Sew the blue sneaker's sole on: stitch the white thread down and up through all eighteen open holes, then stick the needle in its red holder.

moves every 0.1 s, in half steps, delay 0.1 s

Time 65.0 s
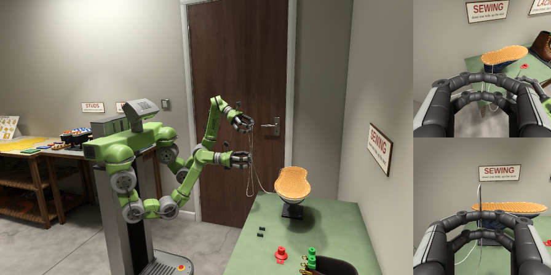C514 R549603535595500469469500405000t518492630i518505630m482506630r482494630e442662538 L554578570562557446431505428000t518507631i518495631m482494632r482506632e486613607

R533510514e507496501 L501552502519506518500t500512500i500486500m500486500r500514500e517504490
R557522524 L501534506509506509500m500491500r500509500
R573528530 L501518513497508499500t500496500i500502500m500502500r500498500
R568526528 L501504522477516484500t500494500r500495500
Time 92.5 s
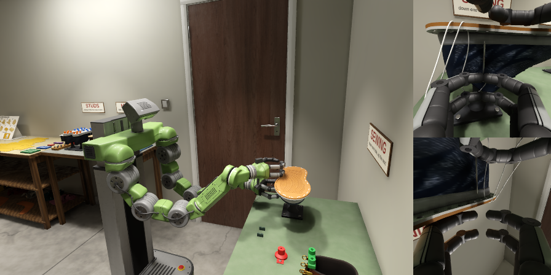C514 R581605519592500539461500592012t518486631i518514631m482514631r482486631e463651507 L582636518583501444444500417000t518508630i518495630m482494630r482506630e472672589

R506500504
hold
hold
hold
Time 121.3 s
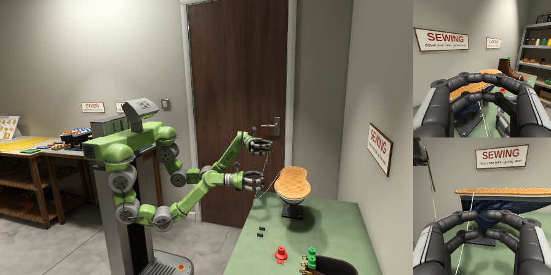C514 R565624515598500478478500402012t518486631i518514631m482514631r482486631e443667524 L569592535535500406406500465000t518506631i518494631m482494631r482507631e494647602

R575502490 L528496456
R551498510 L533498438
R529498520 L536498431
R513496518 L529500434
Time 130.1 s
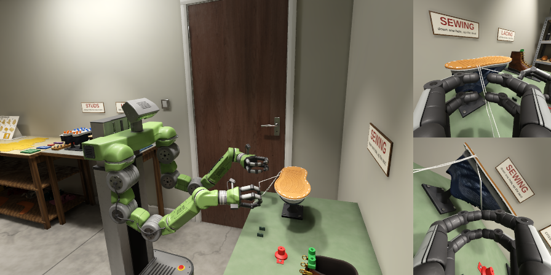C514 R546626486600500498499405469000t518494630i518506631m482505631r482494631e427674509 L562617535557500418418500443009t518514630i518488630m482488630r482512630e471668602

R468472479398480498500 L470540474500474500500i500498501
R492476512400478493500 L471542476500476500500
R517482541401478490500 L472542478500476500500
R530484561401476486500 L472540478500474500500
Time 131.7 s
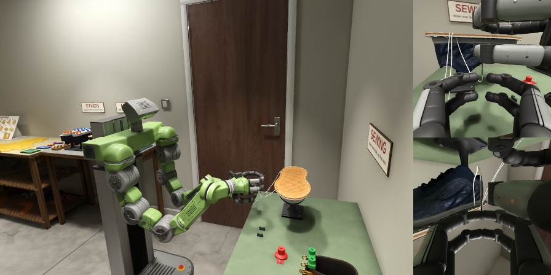C514 R555616510591500542458500591000t518494630i518506631m482505631r482494631e445668503 L549636512585500447447500415011t518514631i518486631m482486631r482514631e452677594

hold
hold
R499498503 L502500504
hold
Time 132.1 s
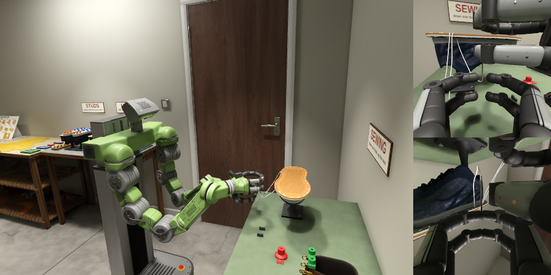C514 R555616510591500542458500591000t518494630i518506631m482505631r482494631e445668503 L549636512585500447447500415011t518514631i518486631m482486631r482514631e452677594

hold
hold
hold
hold
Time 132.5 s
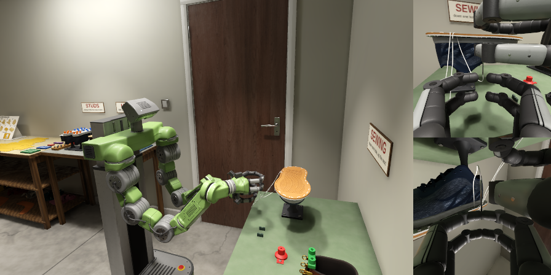C514 R555616510591500542458500591000t518494630i518506631m482505631r482494631e445668503 L549636513585500447447500415011t518514631i518486631m482486631r482514631e452677594

L505498497
L514498492
L522500486
L527500483
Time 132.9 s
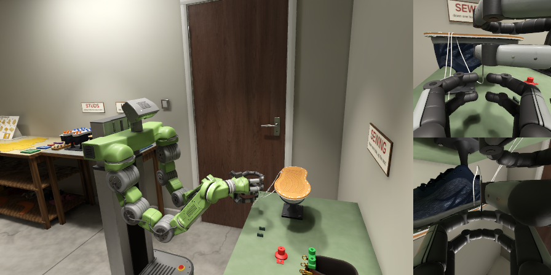C514 R555616510591500542458500591000t518494630i518506631m482505631r482494631e445668503 L553636510585500447447500415011t518514631i518486631m482486631r482514631e455676592

L521498488
L512498492
R497498503
hold
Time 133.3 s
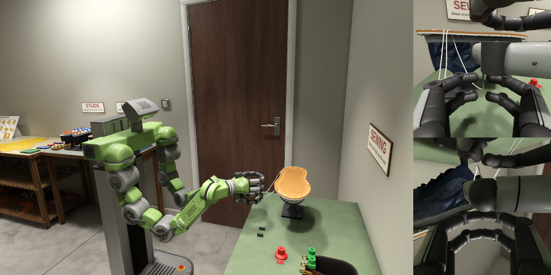C514 R555616510591500542458500591000t518494630i518506631m482505631r482494631e445668503 L556636508585500447447500415011t518514631i518486631m482486631r482514631e457675590

hold
Lt500497500i500503500m500503500r500497500
Lt500495500i500505500m500505500r500495500
Lt500495500i500505500m500505500r500495500
Lt500496500i500505500m500505500r500495500
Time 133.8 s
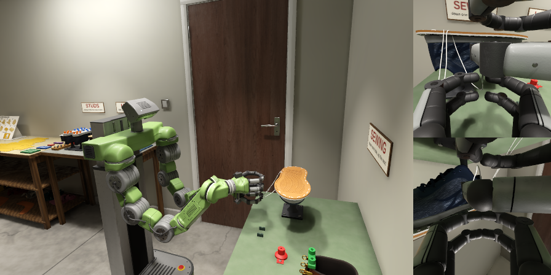C514 R555616510591500542458500591000t518494630i518506631m482505631r482494631e445668503 L556636508585500447447500415004t518510631i518490631m482489631r482511631e457675590

Lt500496500i500505500m500505500r500495500
Lt500499500i500505500m500505500r500495500
Lt500500498i500503498m500502498r500498498
Lt500498497i500505496m500504496r500496496
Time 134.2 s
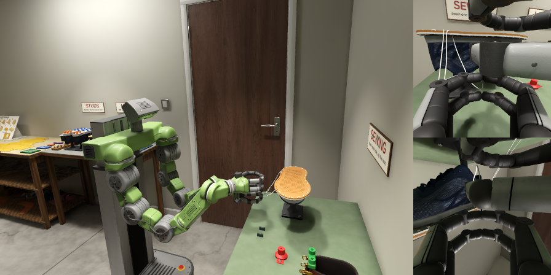C514 R555616510591500542458500591000t518494630i518506631m482505631r482494631e445668503 L556636508585500447447500415000t518508631i518493632m482493632r482506631e457675590

Li500504496
Lt500496499i500504498m500505498r500495498
L496498502m500505498
hold
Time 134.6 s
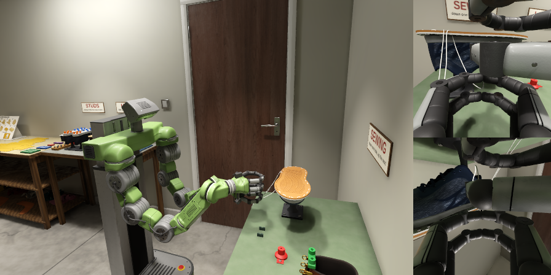C514 R555616510591500542458500591000t518494630i518506631m482505631r482494631e445668503 L556636508585500447447500415000t518507630i518494630m482494630r482506630e457675590

Rt500503499i500496498m500494497r500505497 L497498503
Rt500501499i500498499m500498499r500502499 Li500505497
Rt500499500i500501500m500501500r500499500
Rt500498500m500501500r500499500 L498498501
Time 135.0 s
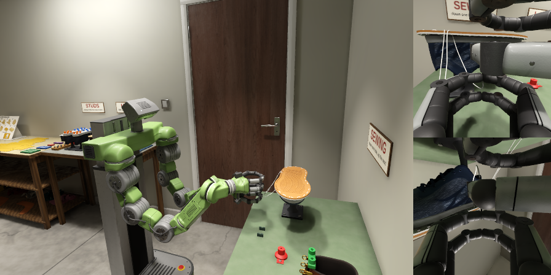C514 R555616510591500542458500591000t518494631i518506631m482506632r482493632e445668503 L555636509585500447447500415000t518507630i518494631m482494630r482506630e457675590

Rt500497500i500502500m500502500r500498500
Rt500497500i500503500m500502500r500498500
Rt500494500i500506500m500507499r500494499
Ri500506500r500494499
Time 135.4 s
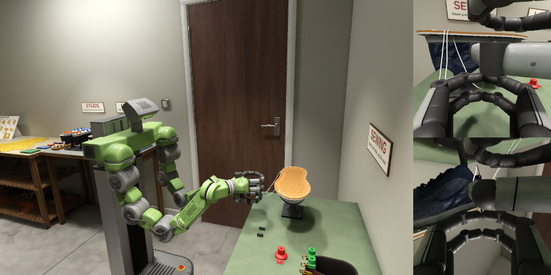C514 R555616510591500542458500591002t518490631i518508631m482508632r482491632e445668503 L555636509585500447447500415000t518507630i518494631m482494630r482506630e457675590

Ri500505500
Rr500498500
hold
R492498497
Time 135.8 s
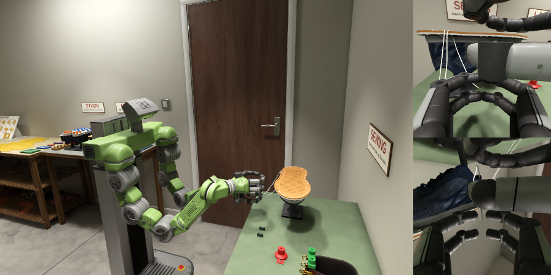C514 R555616510591500542458500591012t518486631i518514631m482514631r482486631e445668503 L555636509585500447447500415000t518507630i518494631m482494630r482506630e457675590

R488494492 L504498498
R498476490 L520498495
R518458487 L539498489
R547448492 L561498485
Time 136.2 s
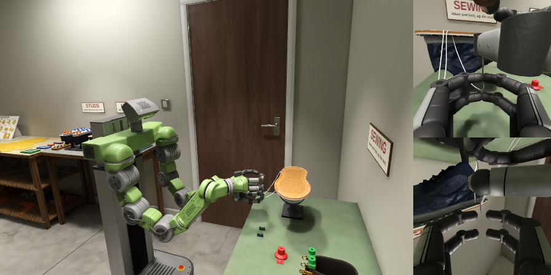C514 R556611508591500542458500591012t518486631i518514631m482514631r482486631e448665501 L560636507585500447447500415000t518507630i518494631m482494630r482506630e460674588

R569448501 L576496487
R577464513 L572496502
R572484522 L562498520
R562498524 L545498530
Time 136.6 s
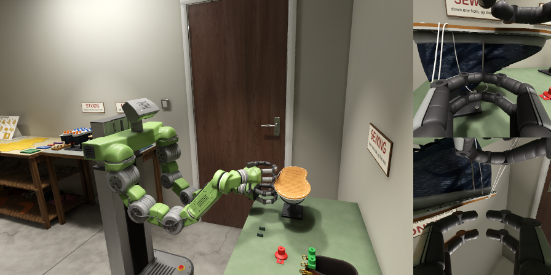C514 R571604509590500543457500590012t518486631i518514631m482514631r482486631e459654501 L575636507585500447447500415000t518507630i518494631m482494630r482506630e469670585

R550502523 L527496530
R533504515 L511498519
R518504510 L504498509
hold
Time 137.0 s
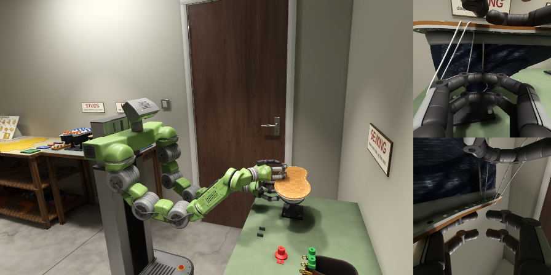C514 R580605513591500542458500591012t518486631i518514631m482514631r482486631e463651503 L579635511585500447447500415000t518507630i518494631m482494630r482506630e471669586

hold
hold
hold
hold
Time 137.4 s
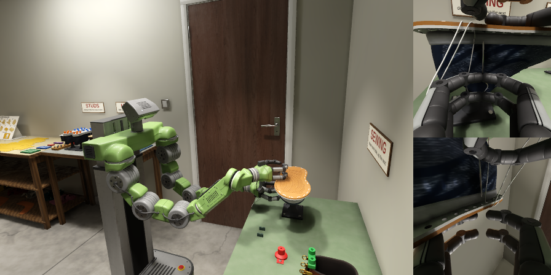C514 R580605513591500542458500591012t518486631i518514631m482514631r482486631e463651503 L579635511585500447447500415000t518507630i518494631m482494630r482506630e471669586

R498498501
hold
hold
hold
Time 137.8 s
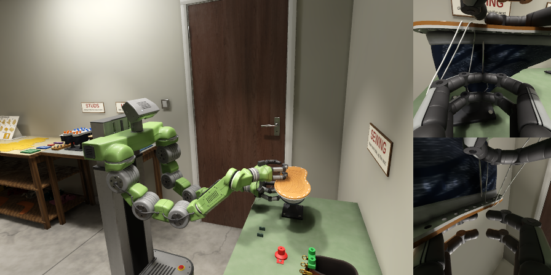C514 R580605513591500542458500591012t518486631i518514631m482514631r482486631e463651503 L579635511585500447447500415000t518507630i518494631m482494630r482506630e471669586

hold
hold
hold
hold
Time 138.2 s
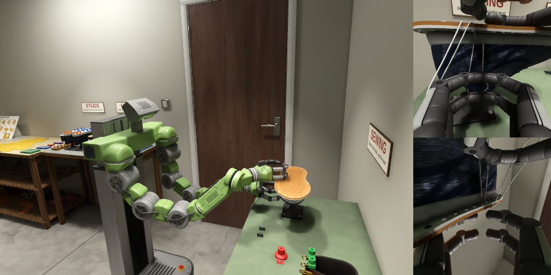C514 R580605513591500542458500591012t518486631i518514631m482514631r482486631e463651503 L579635511585500447447500415000t518507630i518494631m482494630r482506630e471669586

hold
hold
hold
L498496501
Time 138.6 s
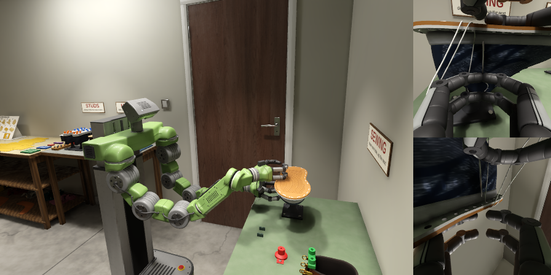C514 R580605513591500542458500591012t518486631i518514631m482514631r482486631e463651503 L579635511585500447447500415000t518507630i518494631m482494630r482506630e471669586

L498492501
L498486501
L498482501
L498474501
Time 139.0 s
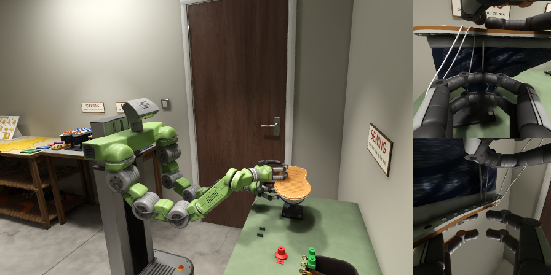C514 R580605513591500542458500591012t518486631i518514631m482514631r482486631e463651503 L579633511585500447447500415000t518507630i518494631m482494630r482506630e471668586

L498468501
L498462501
L498464501503500501500
L498470501
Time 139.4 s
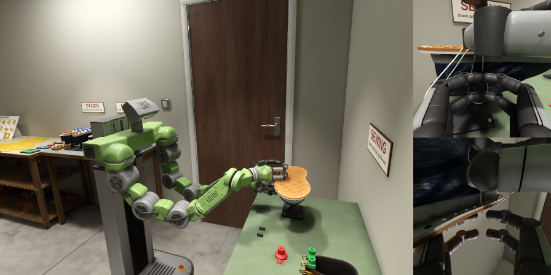C514 R580605513591500542458500591012t518486631i518514631m482514631r482486631e463651503 L580626511585501447447500415000t518507630i518494631m482494630r482506630e473665584

L498480501500500500500
L498490501
hold
hold
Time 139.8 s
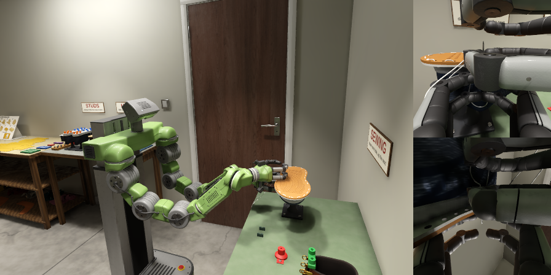C514 R580605513591500542458500591012t518486631i518514631m482514631r482486631e463651503 L580624511585501447447500415000t518507630i518494631m482494630r482506630e474664584

hold
hold
hold
hold
hold
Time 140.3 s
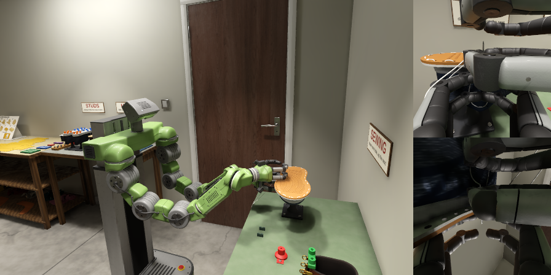C514 R580605513591500542458500591012t518486631i518514631m482514631r482486631e463651503 L579624511585501447447500415000t518507630i518494631m482494630r482506630e474664584

hold
hold
hold
hold
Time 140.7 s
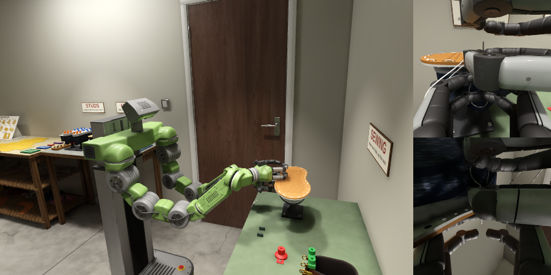C514 R580605513591500542458500591012t518486631i518514631m482514631r482486631e463651503 L579624511585501447447500415000t518507630i518494631m482494630r482506630e474664584

hold
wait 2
R498496501
R500496500
Rt500504500i500497500m500497500r500503500
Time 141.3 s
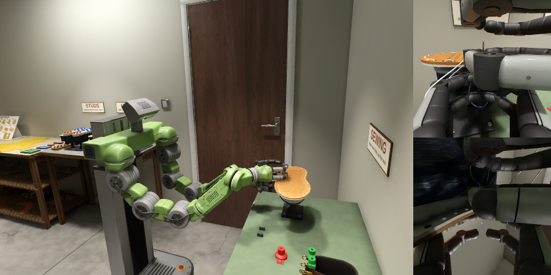C514 R580605513591500542458500591012t518486631i518514631m482514631r482486631e463651503 L579624511585501447447500415000t518507630i518494631m482494630r482506630e474664584

Rt500506500i500495500m500494500r500505500
R497498499i500495500r500505500
Rt500504500i500495500m500494500r500505500
Rt500503500i500495500m500494500r500505500
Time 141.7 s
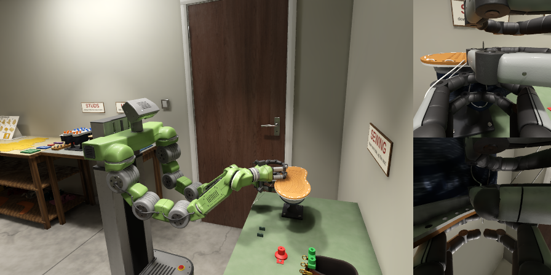C514 R580605513591500542458500591001t518492631i518509631m482508631r482491631e463651503 L580624511585501447447500415000t518506630i518494631m482494630r482506630e474664584

Rt500504500i500495500r500505500
Rt500500499i500498498m500498498r500502498
Rt500501498i500495496m500495496r500505496
hold
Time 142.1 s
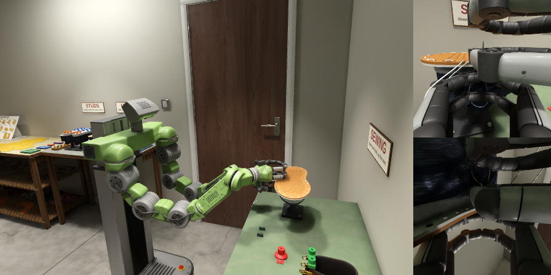C514 R580605513591500542458500591000t518493630i518507630m482506631r482493630e463651503 L579624511585501447447500415000t518506630i518494631m482494630r482506630e474664584

Rt500503498i500495498m500494497r500506497
R496498500
hold
R496498500 Lt500497498
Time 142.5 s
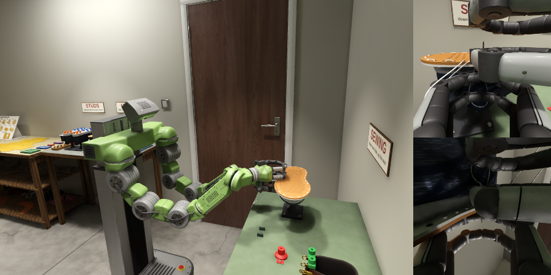C514 R580605512591500542458500591000t518494630i518506630m482505631r482494630e463651503 L579624511585501447447500415000t518506630i518494631m482494630r482506630e474664584

Lt500500499i500502498m500502499r500498499
Lt500504500i500496499m500497500r500504500
Lt500507500i500492500m500493500r500508500
Lm500493500
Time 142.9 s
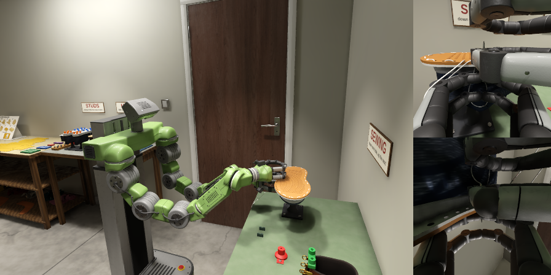C514 R580605512591500542458500591000t518493630i518505630m482505631r482494630e463651503 L580624511585501447447500415006t518512630i518489630m482489630r482511630e474664584

hold
hold
hold
L496498502t500502500i500498500m500498500r500502500
